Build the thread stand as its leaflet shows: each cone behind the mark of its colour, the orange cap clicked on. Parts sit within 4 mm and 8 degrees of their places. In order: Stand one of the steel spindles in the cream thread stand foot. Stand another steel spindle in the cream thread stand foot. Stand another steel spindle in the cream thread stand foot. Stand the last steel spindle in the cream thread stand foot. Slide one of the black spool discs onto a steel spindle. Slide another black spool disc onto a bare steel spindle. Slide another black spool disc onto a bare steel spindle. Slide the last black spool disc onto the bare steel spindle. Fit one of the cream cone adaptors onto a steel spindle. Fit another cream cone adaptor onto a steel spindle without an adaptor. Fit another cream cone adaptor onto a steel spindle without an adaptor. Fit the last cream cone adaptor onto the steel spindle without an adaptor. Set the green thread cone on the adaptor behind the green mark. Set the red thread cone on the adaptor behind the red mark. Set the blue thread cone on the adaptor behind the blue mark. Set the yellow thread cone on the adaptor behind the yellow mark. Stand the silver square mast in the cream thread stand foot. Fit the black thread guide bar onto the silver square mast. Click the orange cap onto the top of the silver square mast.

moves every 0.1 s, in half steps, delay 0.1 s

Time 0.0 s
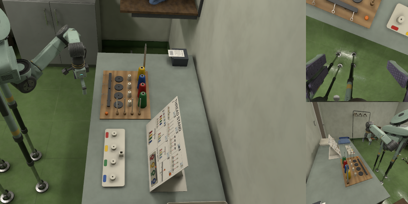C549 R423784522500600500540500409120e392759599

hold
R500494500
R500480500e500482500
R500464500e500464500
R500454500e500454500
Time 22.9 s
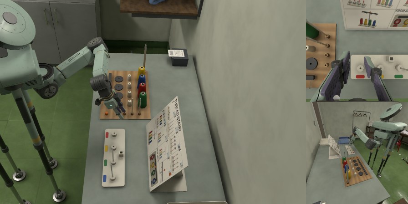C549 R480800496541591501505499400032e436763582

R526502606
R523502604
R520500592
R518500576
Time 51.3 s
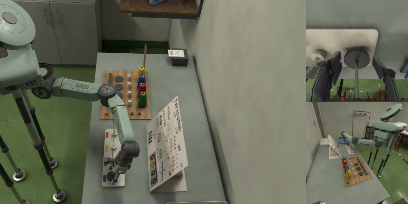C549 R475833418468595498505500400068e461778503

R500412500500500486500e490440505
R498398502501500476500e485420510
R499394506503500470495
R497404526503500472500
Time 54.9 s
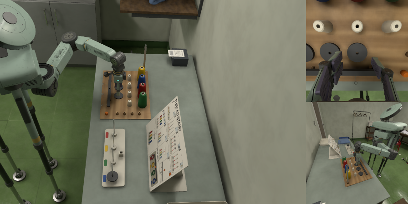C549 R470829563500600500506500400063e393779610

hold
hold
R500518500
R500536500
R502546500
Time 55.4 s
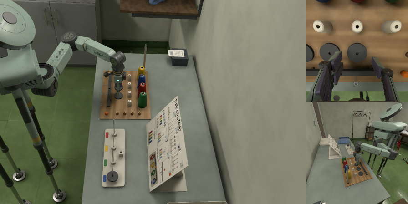C549 R469831562500600500505500400063e393781610

R502544500
R500534500
R500522500
R500508500
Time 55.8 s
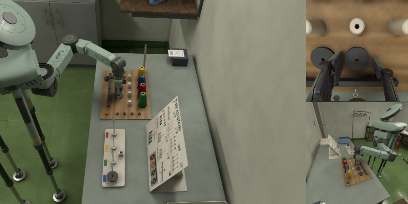C549 R470840562500600500505500400063e393784611

hold
R500500500500500500485
hold
hold
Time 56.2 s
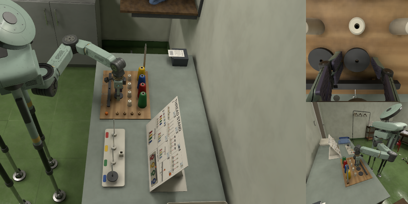C549 R470840562500600500506500400062e393784611

hold
hold
hold
R500500500500500500491
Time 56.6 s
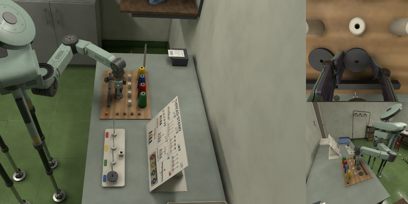C549 R470840562500600500505500400056e393784611

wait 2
R500482498
R499462492
R501442472
R505434449
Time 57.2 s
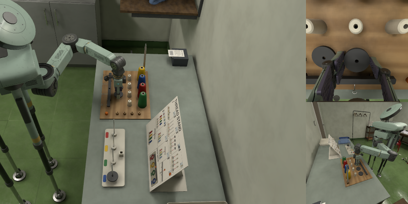C549 R470833560500600500506500400056e395781610

R508438425
R508444409
R508450403
R508450403
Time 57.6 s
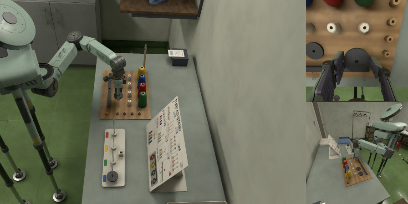C549 R471821543500600500506500400056e407772605

R508450403
R508450405
R508450403
R507450401
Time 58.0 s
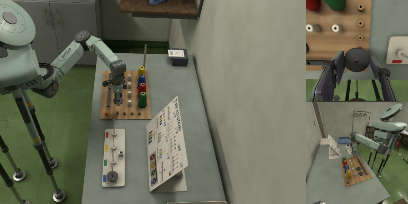C549 R473810522500600500506500400056e421764595

R507454399
R509458396
R509470398
R509478394
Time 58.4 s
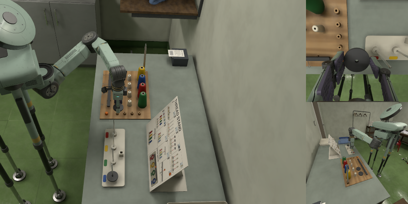C549 R474802501500600500506500400056e435756580

R508488392
R508496390e549478414
R508500392
R508500392
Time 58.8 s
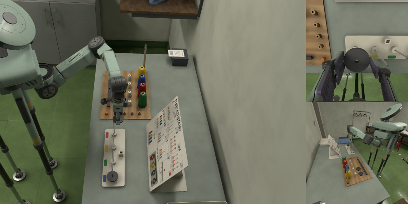C549 R476800478499600500506500400056e446752562

R508502392e550520408
R509502394e548526406
R508502407
R505500421
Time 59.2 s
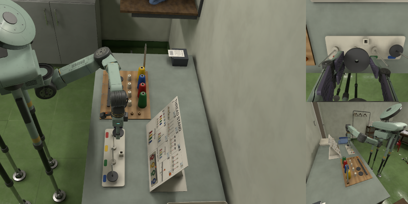C549 R478800457499600500506500400056e455754542

R502502445
R502502466
R502500486
hold
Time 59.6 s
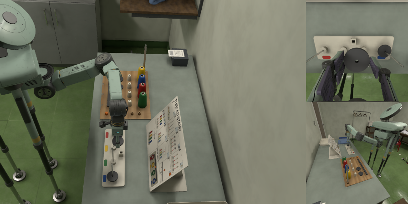C549 R478801448500600500506500400056e456754535

hold
R491500489
R482502478
R474502469
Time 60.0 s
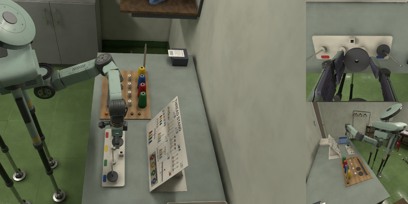C549 R477801446500600500506500400056e456754533

R474504469
R481506476
R488508485
R495510494
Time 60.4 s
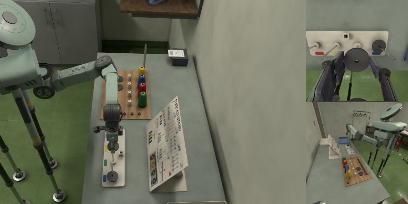C549 R472802441500600500506500400056e457754529

R498512498
R500512500
R500510500
R500506500
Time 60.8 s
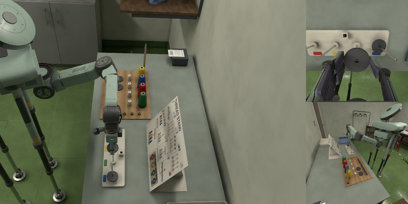C549 R472804441500600500506500400056e457755529

hold
hold
R500508500500500500508
R500518500
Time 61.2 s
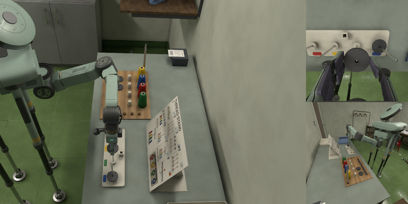C549 R472805441500600500506500400056e457756529

R500524500
R500528502500500504500
R502538502500500514500
R504550500499500524500
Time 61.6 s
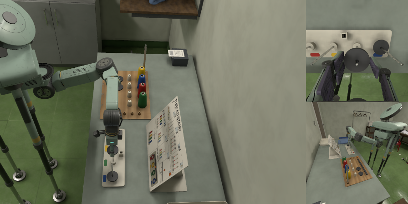C549 R472811441496600500506500400056e459759529

R504558500497500530500
R504564500497500532500
R504566502497500530500
R502564500499500524500
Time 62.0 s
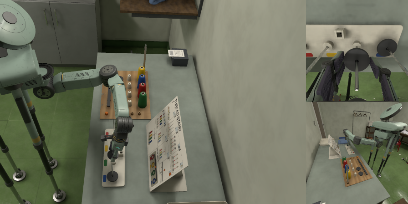C549 R473826441471596498505500400056e462772528

R500554500499500512500
R500546500
R500532500
R500522500
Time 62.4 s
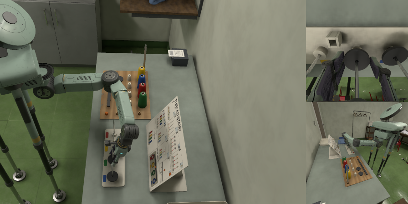C549 R473835441468595498505500400056e463779527

R500508500
hold
hold
hold
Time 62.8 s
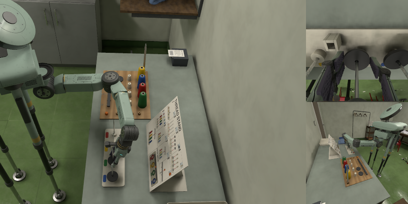C549 R473835441468595498505500400056e463779528

R500500500500500500512
hold
hold
hold
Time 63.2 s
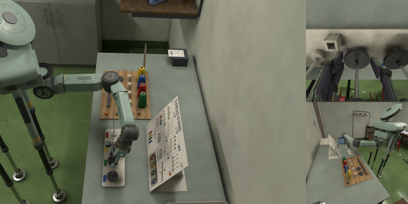C549 R473835441468595498505500400067e463779528

hold
hold
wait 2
R500482500
R500460500
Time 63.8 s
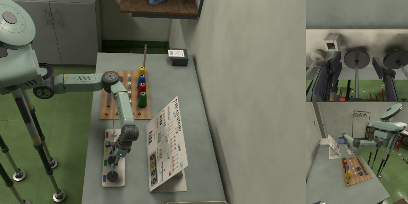C549 R473834441468595498505500400068e463779528

R500432500502500496500
R500416500501500488500
R498402500502500478500
R499398506503500470495
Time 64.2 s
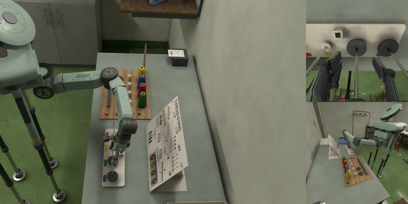C549 R473817441476597498505500400068e461769528

R499402524503500472500
R497422547502500478500
R496452577501500488500e474460575
R497480599
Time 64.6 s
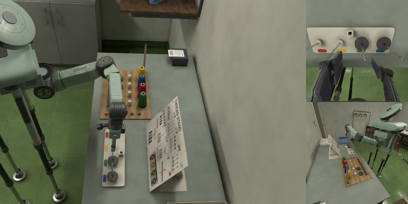C549 R473801450493600499505500400063e456756537

R498496611500500500500
R498500611500500500500
R496502615
R496500615502500500500
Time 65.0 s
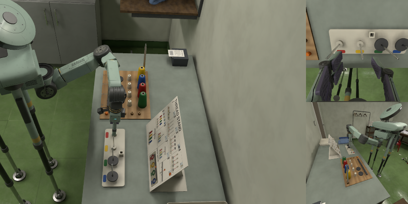C549 R472800476495600499506499400063e450756559

R496502615
R496504611
R496510613502500500500
R496516613
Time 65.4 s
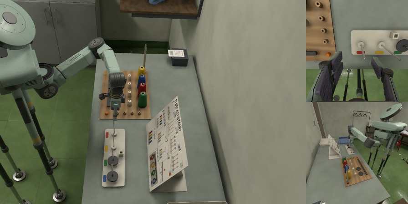C549 R471801497496600499506500400063e439760578

R496522611e426508578
R498528609500500500500e415496574
R498534609e419508567
R498536607502500498500
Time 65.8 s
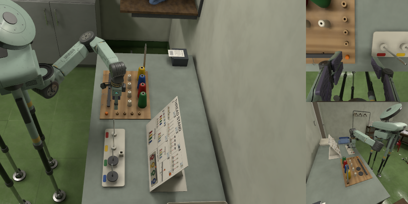C549 R471806519496600499506499400063e423763593

R496538607e421516553
R495538605e416502545
R495536603e424510538
R497538605500500498500e427526536
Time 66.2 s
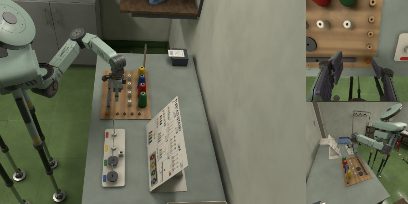C549 R470814541497600499506500400063e406766604

R498538607
R497538605502500498500
R495538605
R497536601502500498500
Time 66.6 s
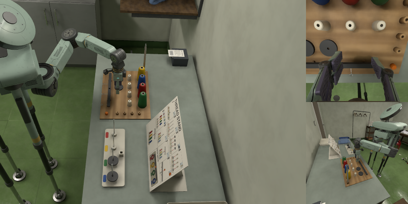C549 R469822563499600499505499400063e393773610

R498532593
R498526577
R498518555
R498512534
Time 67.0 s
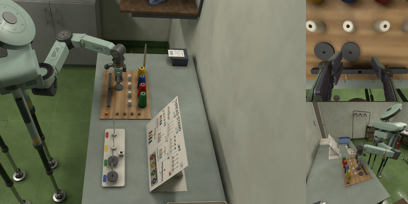C549 R468828580499600499506499400063e385778612

R500506514
hold
hold
hold
hold
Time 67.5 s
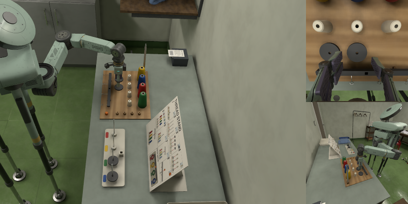C549 R468829582499600500505500400063e384778612

R502516500
R502536500
R502548500500500498500
R500546500
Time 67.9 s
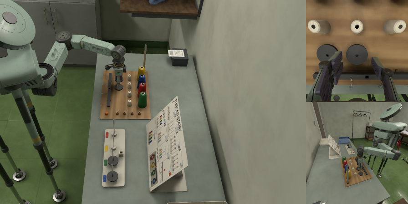C549 R469835582500600500505500400063e384781612

R500532500
R500522500
hold
hold
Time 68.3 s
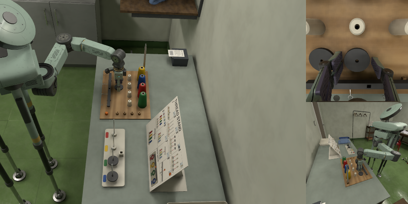C549 R469840582500600500505500400063e384784612

hold
R500500500500500500485
hold
hold
hold
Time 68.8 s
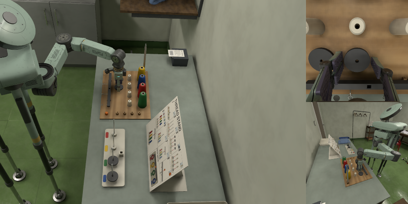C549 R469840582500600500505500400056e383784612

hold
hold
R500500500500500500492
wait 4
R500480498
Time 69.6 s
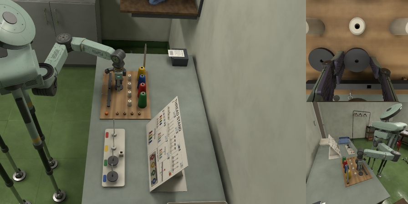C549 R469840582500600500505500400056e383784612

R501460492
R503442468
R505440439
R507444413
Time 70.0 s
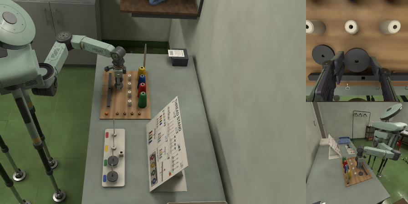C549 R469830575501600500506500400056e387778611

R507454399
R509458394
R508458392
R509458394
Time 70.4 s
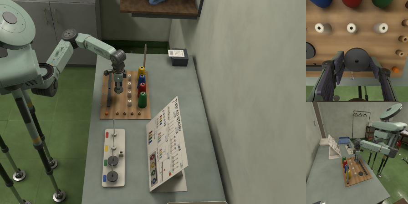C549 R471820554500600500506500400056e399771607

R508458392
R508458390
R508458392
R508458390
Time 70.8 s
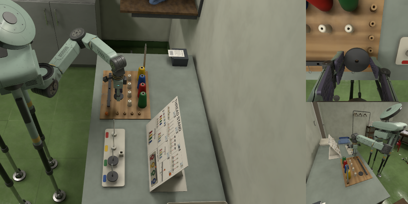C549 R473811531500600500506500400056e414763599

R508458392
R509462394
R508464392
R510472388
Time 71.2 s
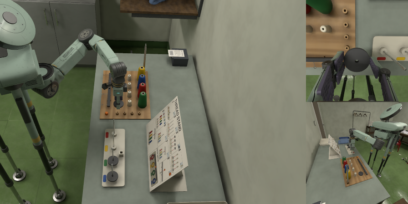C549 R474803508500600500506500400056e429755585

R510480388
R508490386e565492416
R508496388e567510414
R507502401e558512419
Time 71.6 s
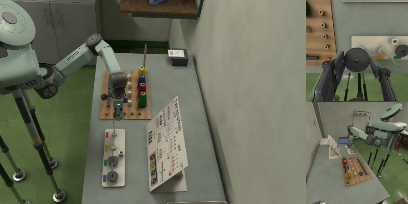C549 R476800482500600500505500400056e443753568

R507502417
R504500443
R502500464
R502500482
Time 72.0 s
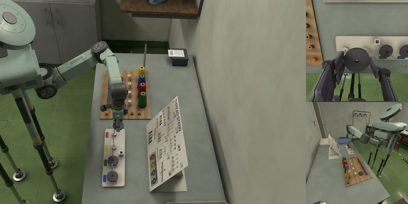C549 R477800471500600500506500400056e449753556

hold
hold
hold
hold
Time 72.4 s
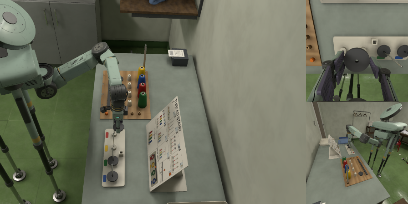C549 R477800471500600500506500400056e449753556

R491502489
R482502478
R474502469
R472502469
R479506476
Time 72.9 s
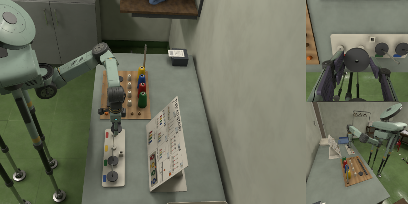C549 R472801465500600500505500400056e451752552

R489508487
R495510494
R500512498
R500512500
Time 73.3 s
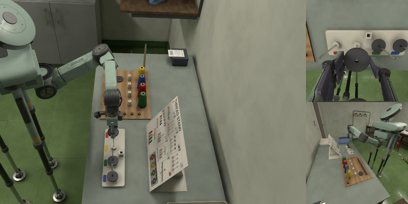C549 R471803463500600500505500400056e451753551

R500510500
R500506500
hold
hold
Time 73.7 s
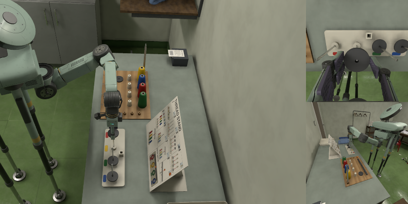C549 R471804463500600500505500400056e452753551

hold
R500508500500500500508
R500518500
R500526500500500502500
R500528500500500504500
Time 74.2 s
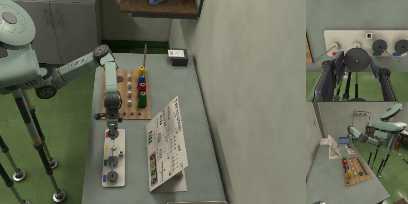C549 R471808463500600500506500400056e452755551

R502538500499500512500
R504548502498500522500
R504558502497500530500
R504564502498500534500
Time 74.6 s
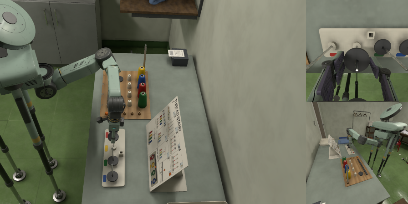C549 R471815463488599499506500400056e455763551

R504566500499500530500
R502564500499500524500
R500554500499500512500
R500546500
